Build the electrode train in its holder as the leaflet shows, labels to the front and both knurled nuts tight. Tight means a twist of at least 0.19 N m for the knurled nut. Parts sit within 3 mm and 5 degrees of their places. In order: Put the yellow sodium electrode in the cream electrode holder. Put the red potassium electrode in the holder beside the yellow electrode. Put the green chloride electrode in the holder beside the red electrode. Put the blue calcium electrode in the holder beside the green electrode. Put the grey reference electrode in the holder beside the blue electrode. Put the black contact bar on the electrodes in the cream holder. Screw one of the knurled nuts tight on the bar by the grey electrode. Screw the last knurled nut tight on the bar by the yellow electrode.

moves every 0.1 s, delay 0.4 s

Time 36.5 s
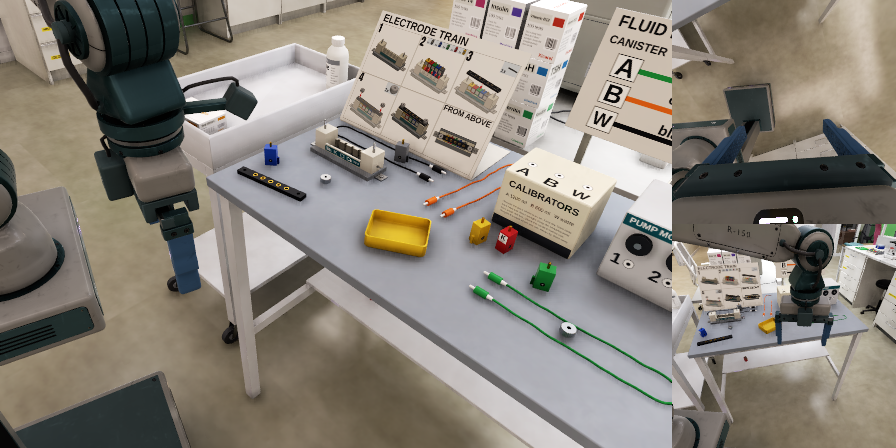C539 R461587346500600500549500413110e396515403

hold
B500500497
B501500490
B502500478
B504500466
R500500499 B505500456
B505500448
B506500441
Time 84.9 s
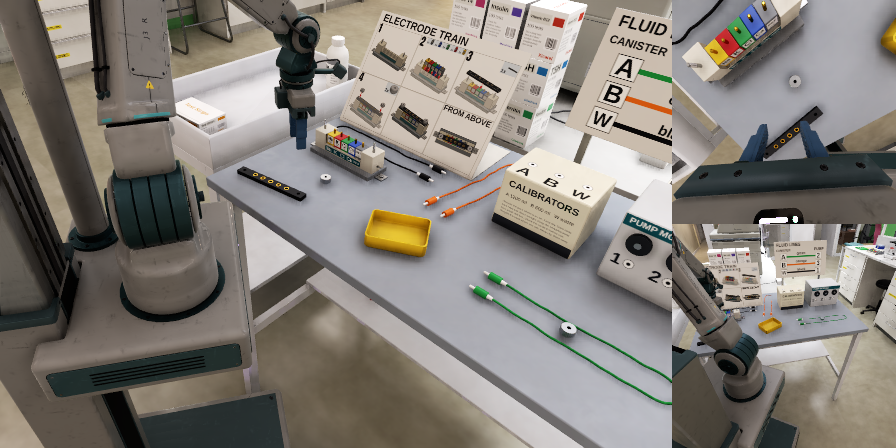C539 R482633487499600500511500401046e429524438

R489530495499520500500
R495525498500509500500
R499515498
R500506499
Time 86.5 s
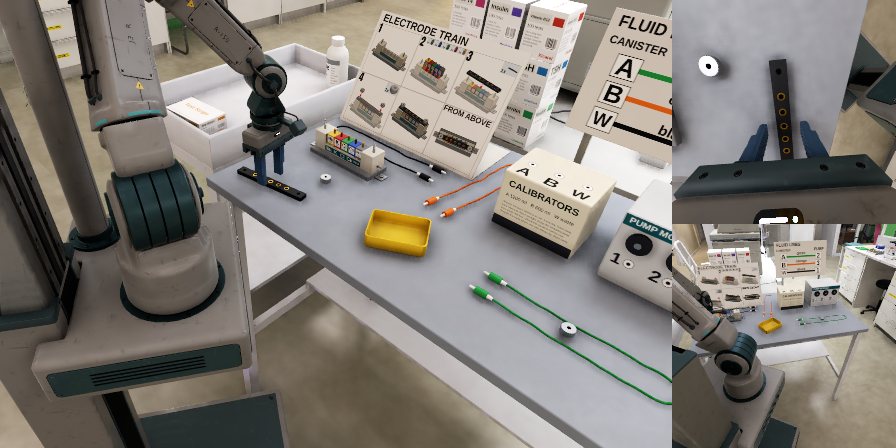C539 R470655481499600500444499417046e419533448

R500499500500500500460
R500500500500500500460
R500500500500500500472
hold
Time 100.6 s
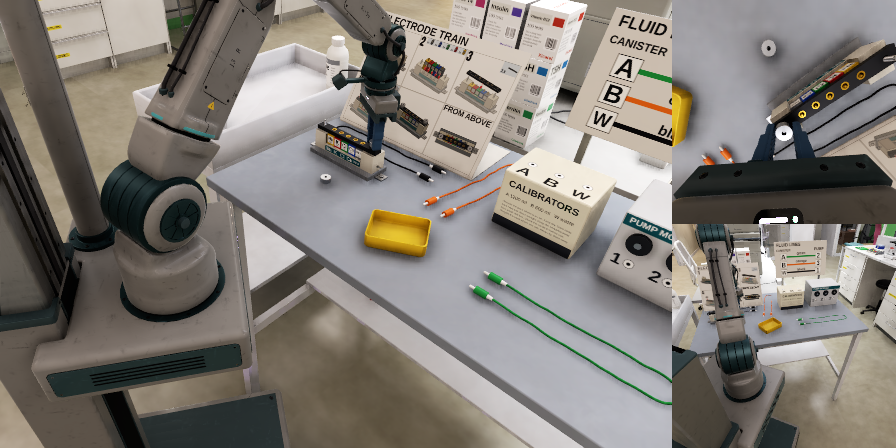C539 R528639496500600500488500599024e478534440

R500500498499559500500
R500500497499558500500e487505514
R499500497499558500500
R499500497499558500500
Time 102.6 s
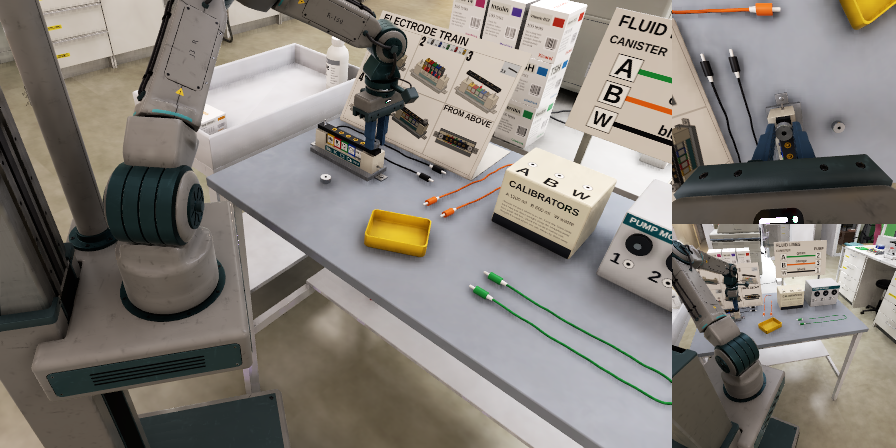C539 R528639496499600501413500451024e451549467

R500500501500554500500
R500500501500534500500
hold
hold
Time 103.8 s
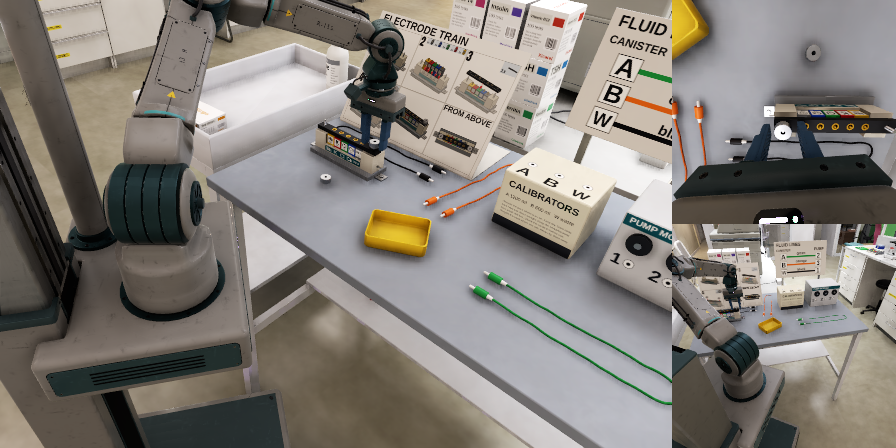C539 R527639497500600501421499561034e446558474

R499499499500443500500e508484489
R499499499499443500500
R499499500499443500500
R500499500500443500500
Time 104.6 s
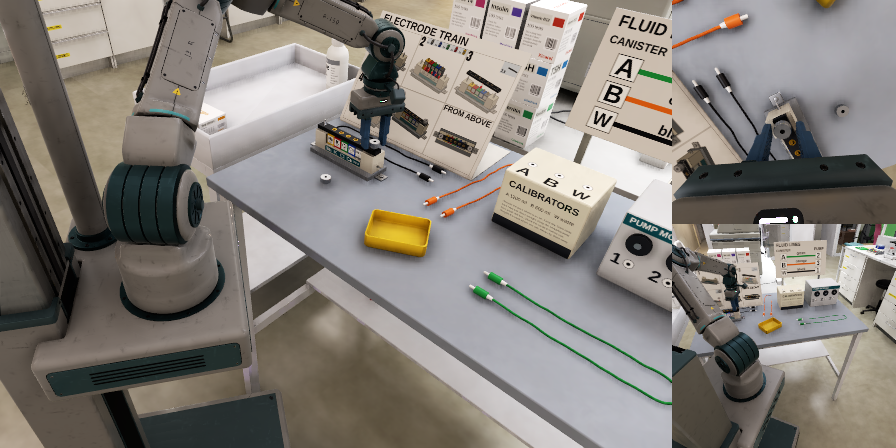C539 R527639496500600500428500431034e452548466

R501499499500443500500
R500500500500443501500
R500500499500442501500e512491487
R501500499500442500500
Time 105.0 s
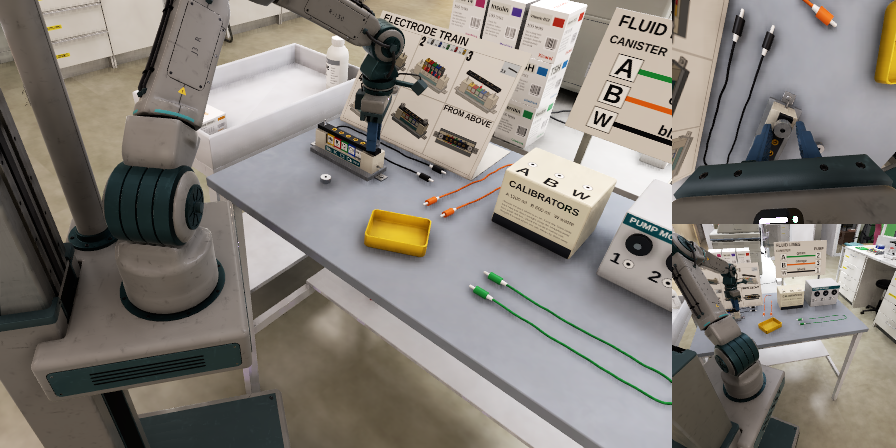C539 R527639496500600500505500400034e456542460

R500500500500443500500
R501499500500443500500
R501499499500443500500e511494488
R500500500501443500500
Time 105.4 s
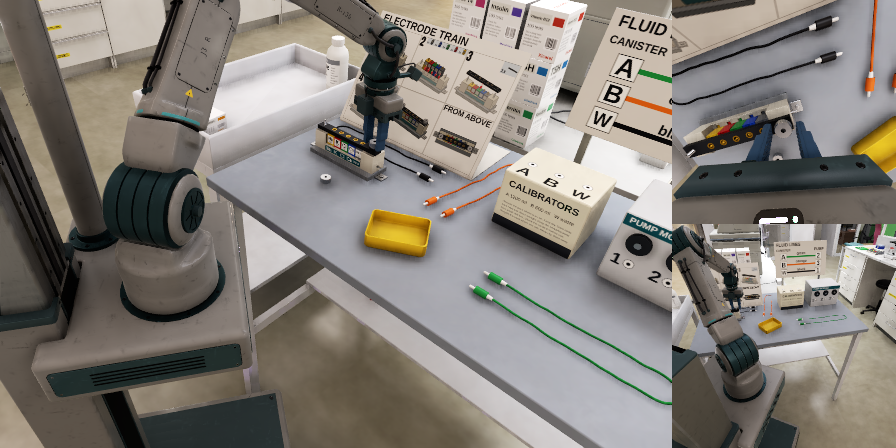C539 R527639496500600499579500439034e462539455

R500500500501442500500
R501500499500442500500e512497489
R501500500500443500500
R500500501500456500466
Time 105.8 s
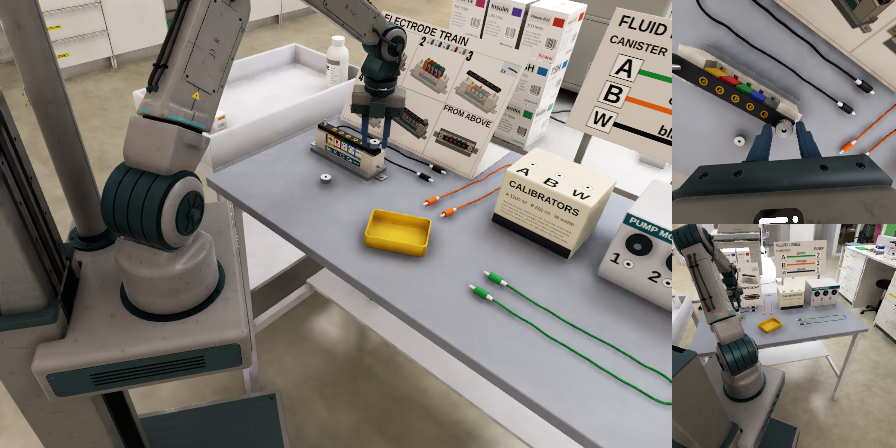C539 R528638496500600500600500508034e468536449

R500499500500478500500
hold
hold
R499500499500514500500
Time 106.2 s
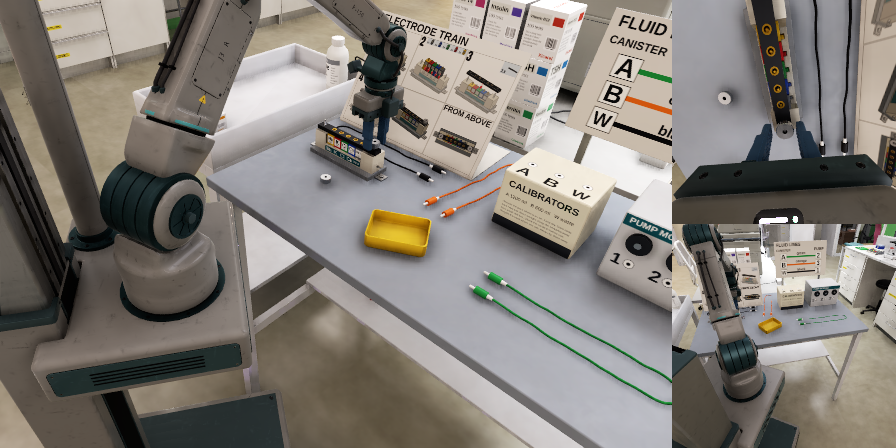C539 R528639496500600500562500579024e473535445

R499500499500536500500
R499500498500552500500e487503512
R499500498500558500500
R499500498499559500500
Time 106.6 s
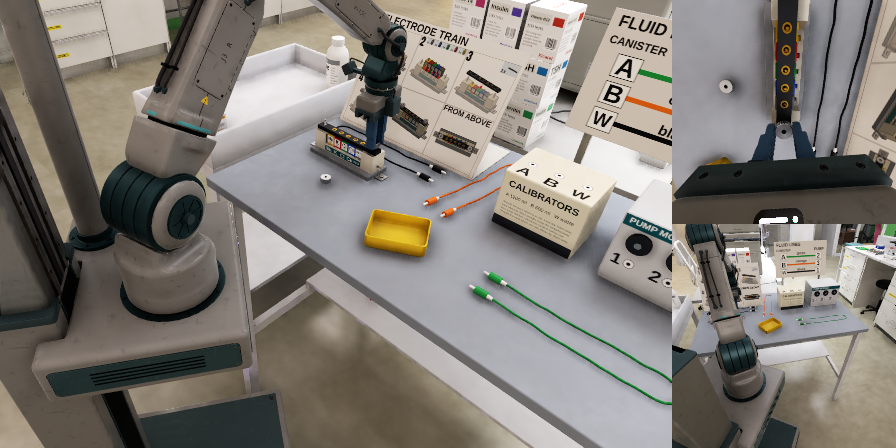C539 R528639496500600500566500575024e473535444

R498500498499559500500
R498500498500558500500e485506514
R498500498500558500500
R498500499499559501500
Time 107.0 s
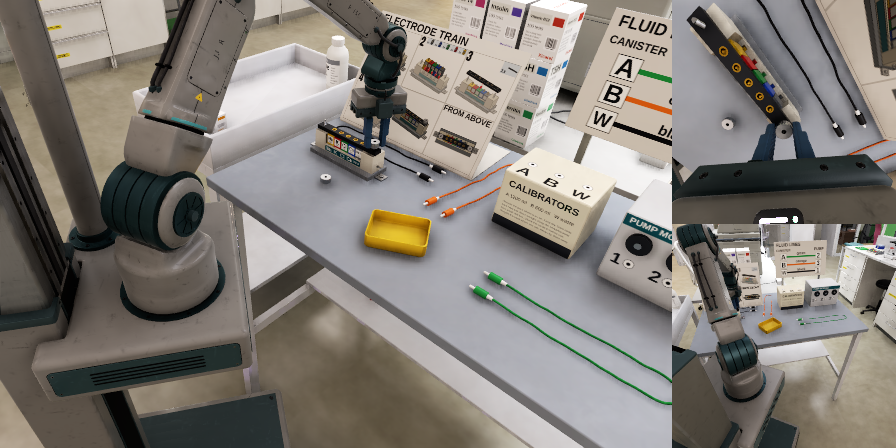C539 R528639496500600500600500495024e468536449

R498500499499559501500
R498500499499558500500e485510516
R498500499500558500500
R498500499500559500500
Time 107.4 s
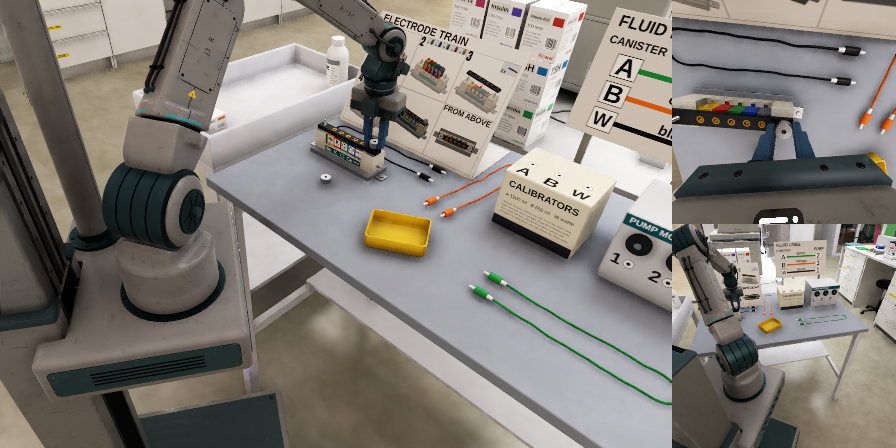C539 R528639496500600500561500421024e462539455

R498500499500559500500e486513516
R498500499500559501500
R498500499500558500500
R498500499500558500500e488515515
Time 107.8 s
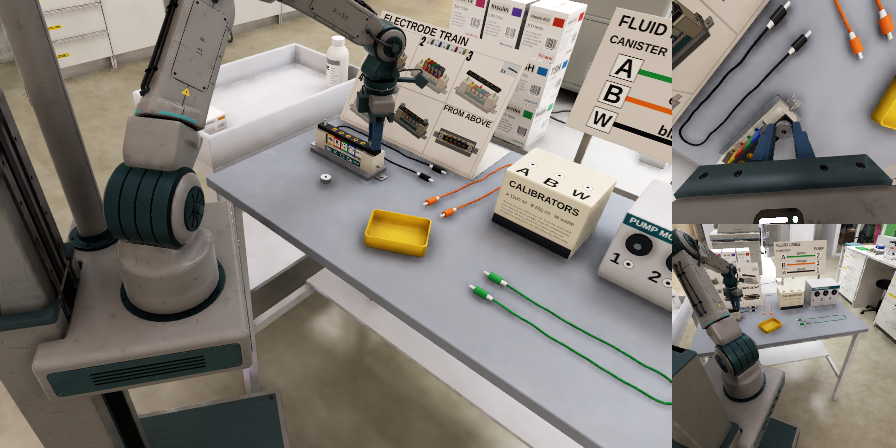C539 R528639496500600500491500400024e457543460

R498500500500559501500
R498500500500559500500
R499500500500558500500e490518514
R499500500500558501500
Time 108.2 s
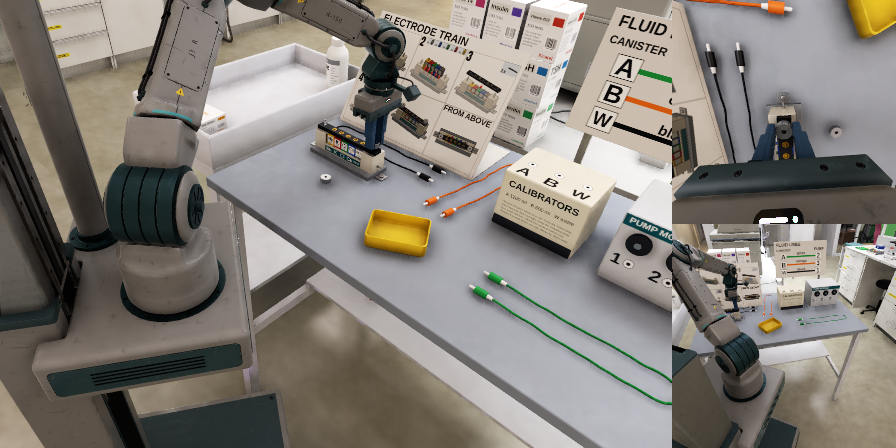C539 R528639497500600500413500451024e451548466

R499500500499558500500
R499500500500546500500
R499500500500523500500
hold
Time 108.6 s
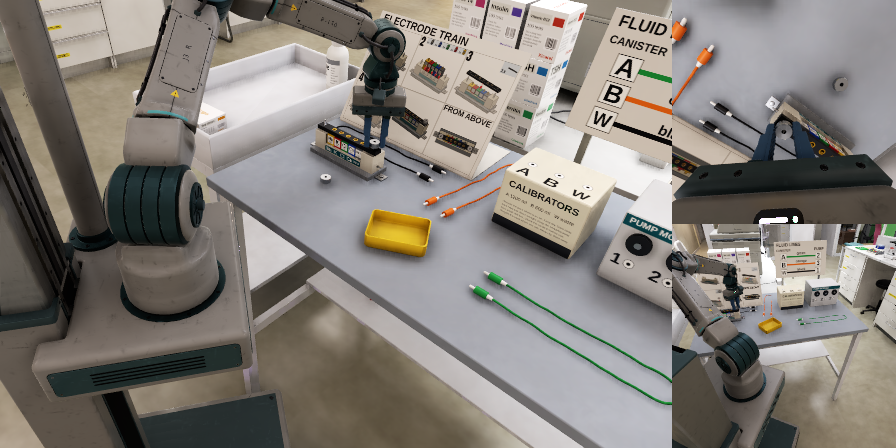C539 R528639497499600500403499523024e447555472

hold
R499500500500500500515
R499500500500500500510
R499500500
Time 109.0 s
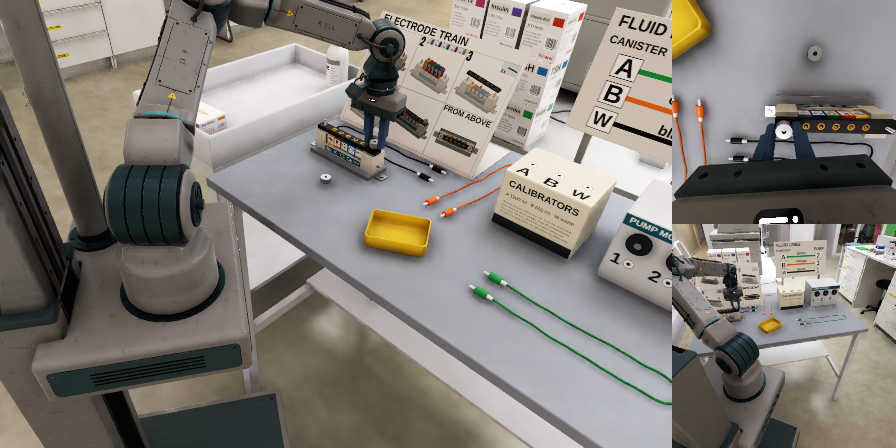C539 R528639497500600500420500561024e446558474

hold
R500499500500496500500e500501501
R500499500500476500500e502496498
R499500500500455500500
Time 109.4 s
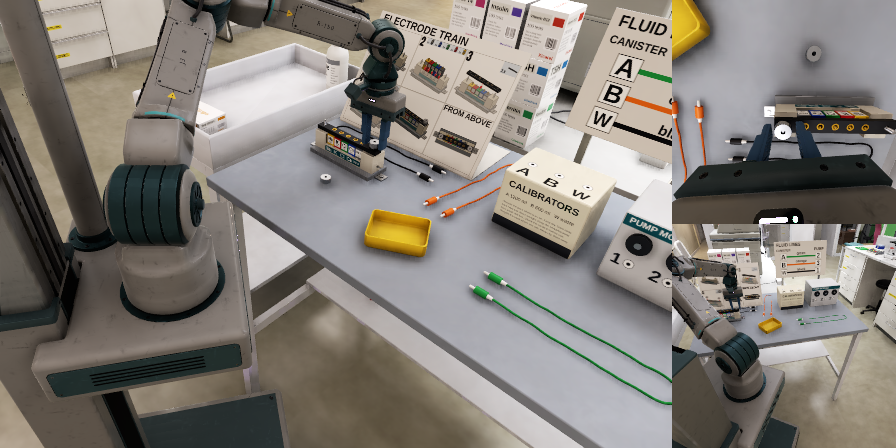C539 R527639497500600500420500561034e446559474

R499500499500445501500
R500500499500443501500e509484488
R500499499500442500500
R499499499500442500500
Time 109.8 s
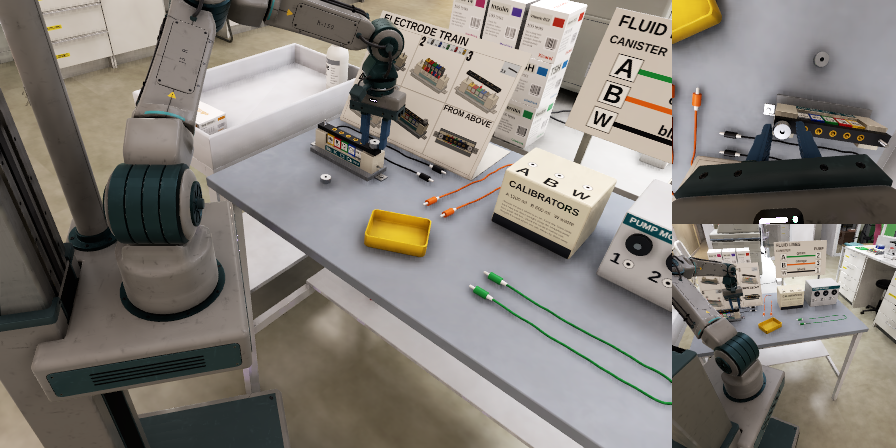C539 R527639497499600500402500520034e446556473

R500499499500443500500e510486487
R500500499500443500500
R500500500500442500500
R500499499500442501500e512488487
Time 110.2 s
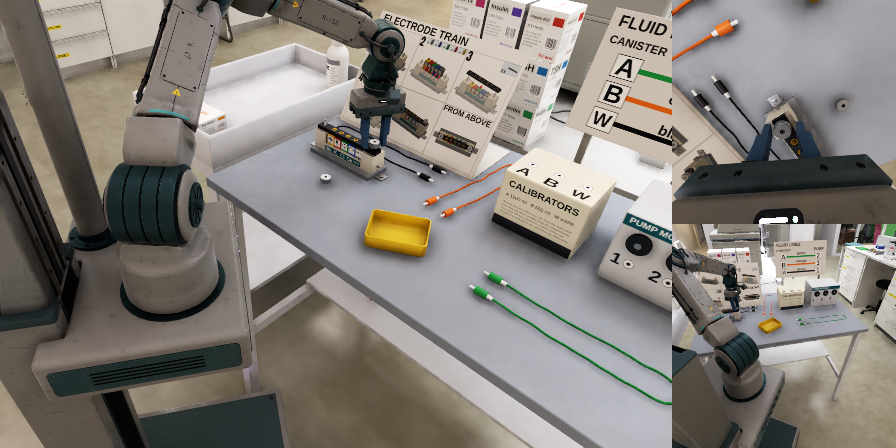C539 R527639496499600499421499439034e451549467

R500499499500443501500
R500500500501443500500
R500500499501443500500e512490486
R501500499500443500500
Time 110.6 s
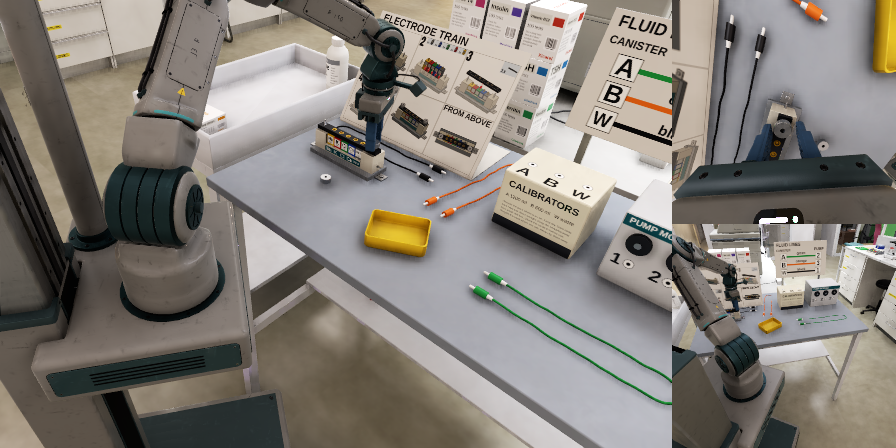C539 R527639496499600499494499400034e456543461

R501500500500442500500
R501500499500442500500e512493487
R501499499500443500500
R500500500500443500500
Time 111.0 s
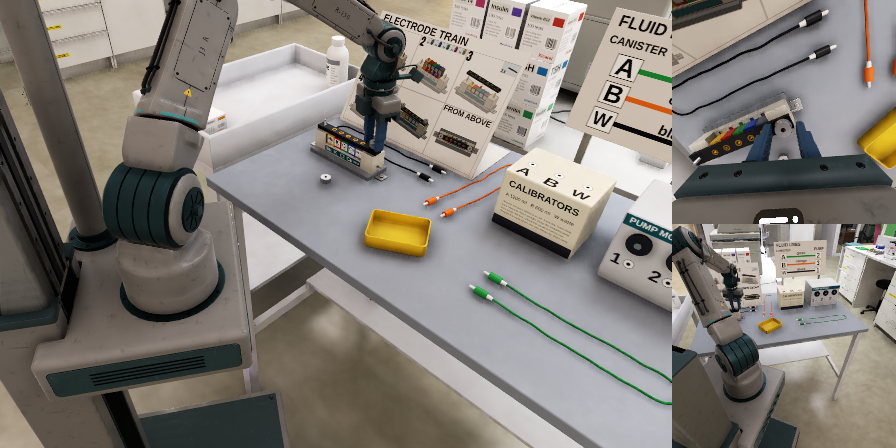C539 R527639496500600500564500423034e461539455

R501499500500443500500
R500500499500443500500e511497489
R500500501500443500500
R500500501500446500466
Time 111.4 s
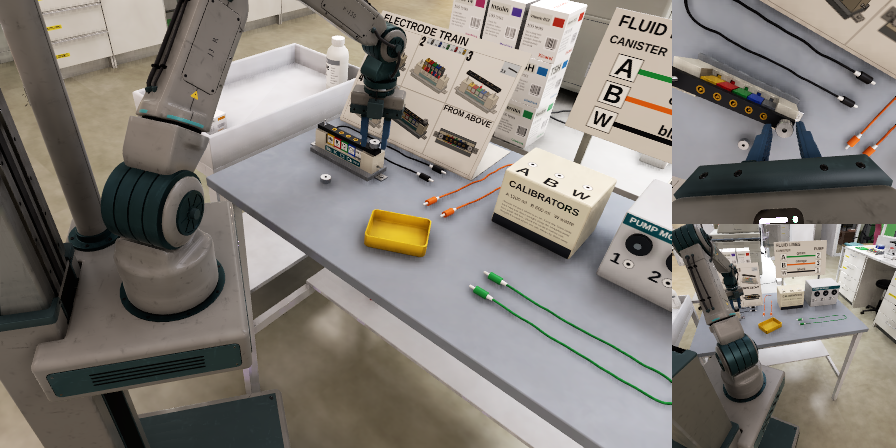C539 R528639496500600500600500498034e467536450

R501499500501466500500
R500500499500488501500
hold
R500500499500504500500
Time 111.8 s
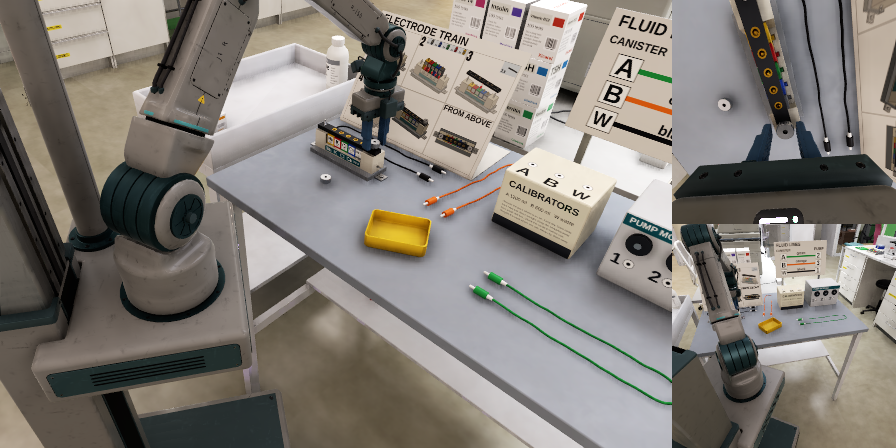C539 R528639496500600500569500573024e473535445

R499500498500524500500e492500507
R499500498500546500500
R499500498499556500500
R499500498499558500500
